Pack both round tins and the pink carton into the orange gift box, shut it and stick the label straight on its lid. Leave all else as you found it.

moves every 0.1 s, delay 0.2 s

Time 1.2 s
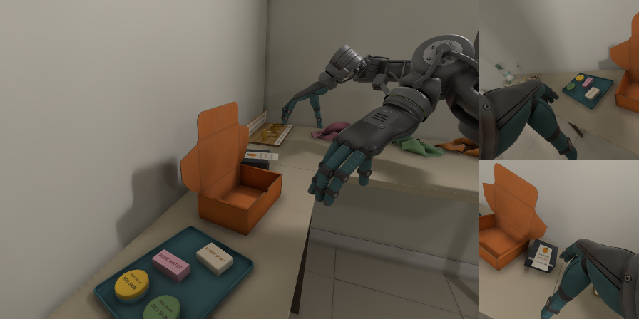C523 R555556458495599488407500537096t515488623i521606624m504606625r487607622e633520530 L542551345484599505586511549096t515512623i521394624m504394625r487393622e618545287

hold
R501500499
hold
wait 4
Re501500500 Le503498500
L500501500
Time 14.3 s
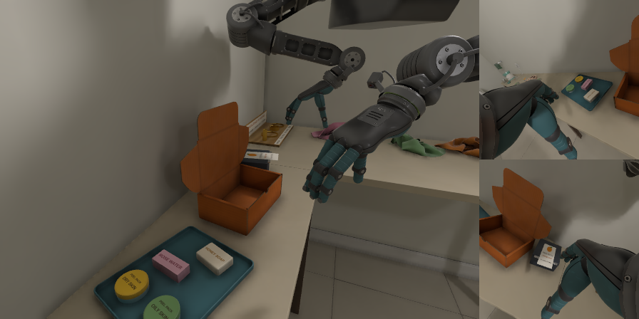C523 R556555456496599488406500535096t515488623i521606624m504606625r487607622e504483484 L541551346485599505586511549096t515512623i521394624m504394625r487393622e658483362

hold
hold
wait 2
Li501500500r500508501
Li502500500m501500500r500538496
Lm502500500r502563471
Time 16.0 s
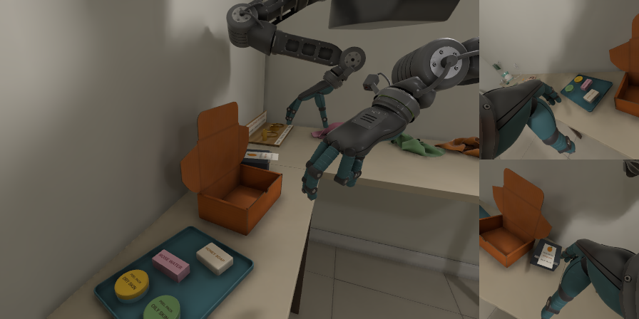C523 R556555456496599488406501535096t515488623i521606624m504606625r487607622e504483484 L537552346486599505587510548080t515502624i524409626m506405625r490459567e656485360

L448518494498507498500t500485500i499507500m500507499r500500498
L447518494498507498500t500494500i500503500m500503500r500500499
L448519495499508498500t500502500i500498500m501500500r500500501
L448518494499508498500r500500501
L448519494499508498500
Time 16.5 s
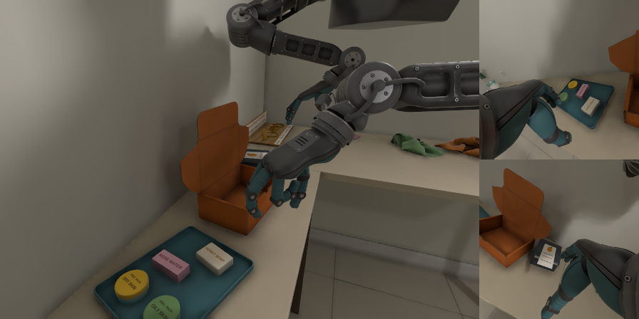C523 R556555456496599488406500535096t515488623i521606624m504606625r487607622e504483484 L513560343490599504593508536062t515490625i523414625m506412625r490459565e634502344

L447518495498508498500
L447518495498508498500
L447518494499507498500
L447518494499507498500
L447518494499508498500
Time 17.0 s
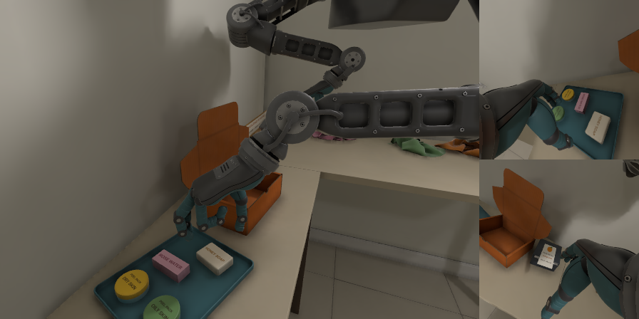C523 R556555456496599488406500535096t515488623i521606624m504606625r487607622e504483484 L486570341494600503597505523071t515496625i524410625m507410625r490459566e606510335

L447518495498508498500
L449518495498507498500
L452517496499507499500
L461514496499505499500
L473509496499504499500
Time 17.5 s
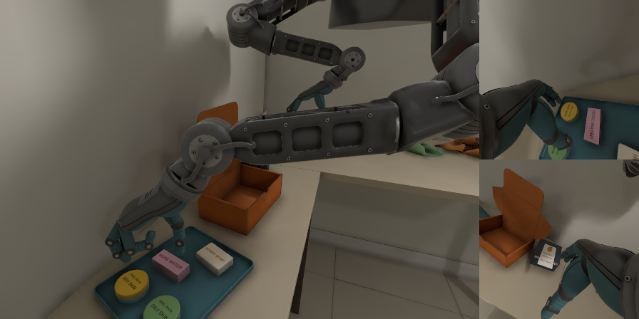C523 R556555456496599488406500535096t515488623i521606624m504606625r487607622e504483484 L460579338499600501600501510071t515496625i524410625m507410625r490459566e576513336

L485506498
hold
L499501499
hold
hold
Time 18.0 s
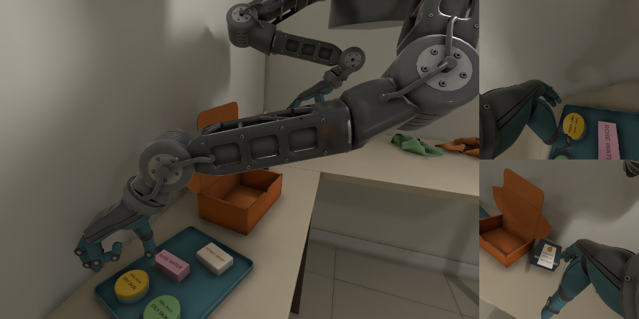C523 R556555456496599488406500535096t515488623i521606624m504606625r487607622e504483484 L450583337500600500600500504071t515496625i524410625m507410625r490459566e561511341

L500507500500502500500
L501515501500504500500
L501522502500505500500
L500525502500506500500
L500524501500505500500
L500520500
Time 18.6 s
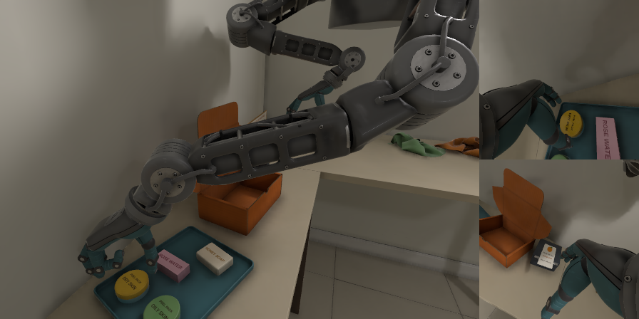C523 R556555456496599488406501535096t515488623i521606624m504606625r487607622e504483484 L450588337500600500600500500071t515496625i524410625m507410625r490459566e560511342

L500515501
L500512501
L500507500
hold
hold
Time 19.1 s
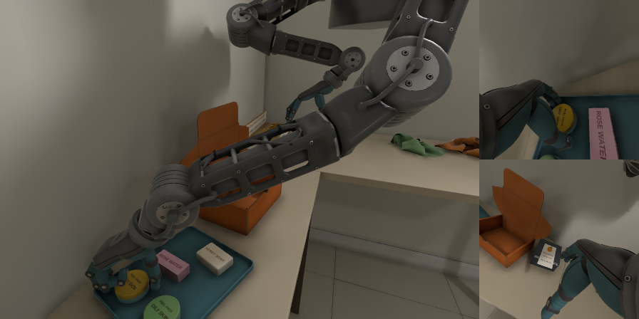C523 R556555456496599488406500535096t515488623i521606624m504606625r487607622e504483484 L450598338500600500600500495071t515496625i524410625m507410625r490459566e555511345

hold
Lt500495500i500505500m500505500
hold
Li500505500m500505500
Lt500496500i500505500m500505500
Lt500496500i500505500m500505500
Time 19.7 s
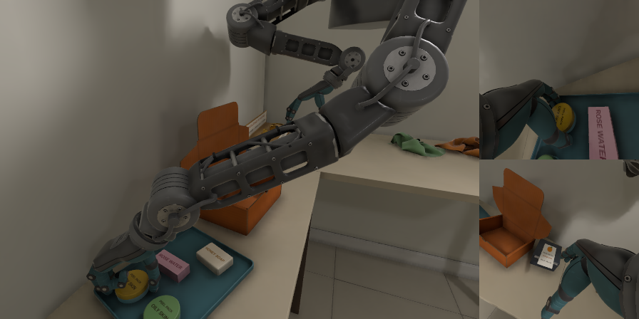C523 R556555456496599488406501535096t515488623i521606624m504606625r487607622e504483484 L450598338500600500600500496063t515492625i524415625m507414625r490459566e555511346

Lt500496500i500505500m500505500
Lt500496500i500505500m500505500
Lt500501500i500500499m500505500
Lt500499500i500501500m499500500
Lt500492500i500503500m500502500r500500499
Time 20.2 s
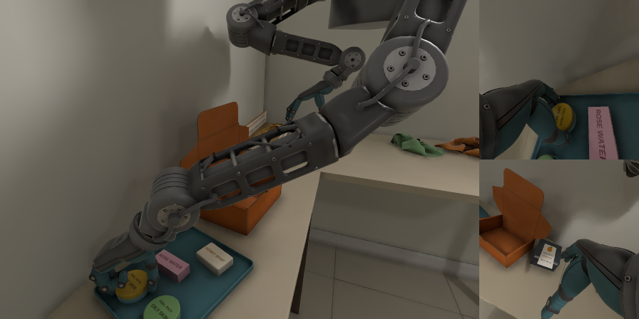C523 R556555456496599488406501535096t515488623i521606624m504606625r487607622e504483484 L450598338500600500600500496053t515489625i524420626m507421625r490459566e555511346

Lt501483499i499507500m500505499r500500497
Lt501480497i499510499m500508498
L500495500m500509498r500500497
L500485500t501481497i499512499m500511498r500500497
L502473502500499500500i499513498
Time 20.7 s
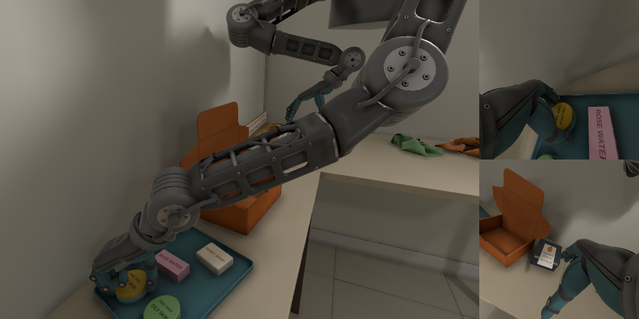C523 R556555456496599488406501535096t515488623i521606624m504606625r487607622e504483484 L450598338500600500600500496050t515486625i524420625m506421625r490459563e555511346

L504462505500497500500r500500497
L510458514500494500500i499512498
L518459525500490500500r500499497
L526468535500488500500
L530479541501488500500
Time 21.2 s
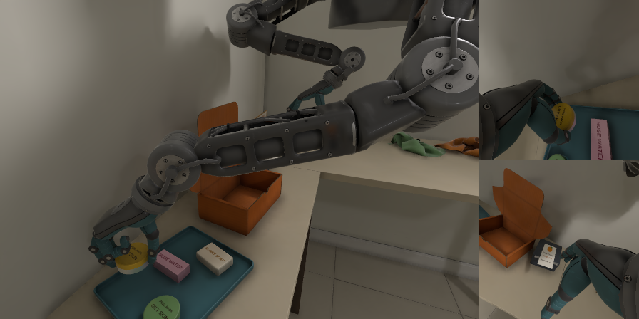C523 R556555456496599488406501535096t515488623i521606624m504606625r487607622e504483484 L453582341500600500600500502050t515487624i524422625m507422625r490459559e563512340

L532489544501489500500i498511499m499509498r500499498
L533496546500490500500
L534501547500491499500
L534503547500492499500
L534503546500492500500e526511524
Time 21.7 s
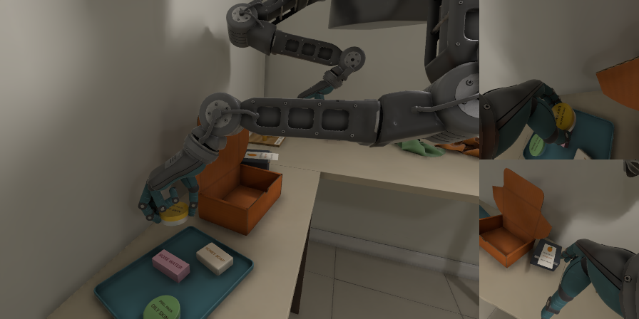C523 R556555456496599488406501535096t515488623i521606624m504606625r487607622e504483484 L469574362500600500598500521050t515487624i523421626m506422625r490458556e580519345

L534503546500492500500
L534502545500492500500
L534502546500492499500
L533502544500492499500
L531503541500492500500
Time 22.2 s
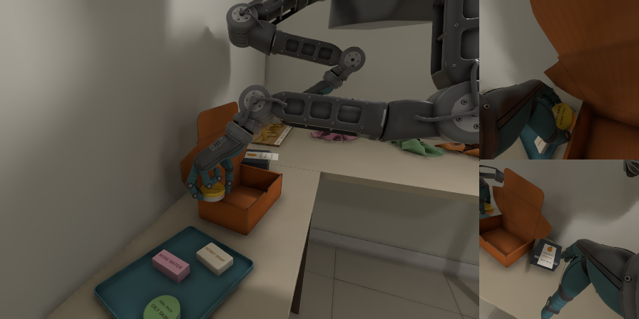C523 R556555456496599488406501535096t515488623i521606624m504606625r487607622e504483484 L486575385500600500594500535050t515487624i523421626m506422625r490458556e594524358

L526502534500494500500
L519501525500496500500
L510501513
L503501505
hold
